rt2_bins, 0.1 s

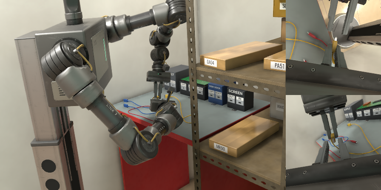R 329 225 137, -22 97 -8, 96 20 -20, 25. L 318 278 139, -10 -41 -91, -96 -20 19, 9. Base. Camera 449 -1301 698, -12 94 -32, 99 10 -9

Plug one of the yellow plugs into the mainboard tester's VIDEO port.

0 126 133 128 127 128 128 197 128 128 128 128 128 128 254 128 128 128
